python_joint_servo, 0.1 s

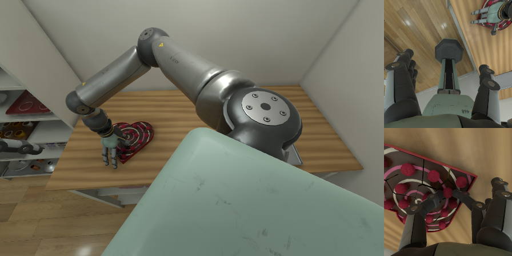R joints 91 29 -115 90 -67 2 49, 545 -181 833, -1 -1 -100, -20 98 -1, 16, tips 0 -18 145, 23 87 140, 0 16 147, -23 86 141. L joints 146 19 -108 111 -72 50 -88, 408 49 1225, 0 0 -100, 0 -100 0, 126, tips 0 76 145, 23 -74 147, 0 -74 147, -23 -74 147. Torso joints 750. Base. Head -60 54. Camera 92 -64 1467, 29 -50 -81, -87 -50 0
right.servo_j([1.594, 0.514, -2.001, 1.564, -1.167, 0.027, 0.852])
right.gripper.move(0.016)
right.move_thumb(0.000, -0.018, 0.145)
right.move_index(0.023, 0.087, 0.140)
right.move_middle(0.000, 0.016, 0.147)
right.move_ring(-0.023, 0.086, 0.141)
left.servo_j([2.552, 0.331, -1.877, 1.939, -1.258, 0.872, -1.538])
left.gripper.move(0.126)
left.move_thumb(0.000, 0.076, 0.145)
left.move_index(0.023, -0.074, 0.147)
left.move_middle(0.000, -0.074, 0.147)
left.move_ring(-0.023, -0.074, 0.147)
torso.move(0.750)
base.move(0.000, 0.000, 0.000)
head.move(-1.050, 0.949)

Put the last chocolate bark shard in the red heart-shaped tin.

right.servo_j([1.593, 0.515, -2.001, 1.565, -1.165, 0.026, 0.852])
right.gripper.move(0.017)
right.move_index(0.023, 0.088, 0.140)
head.move(-1.047, 0.949)
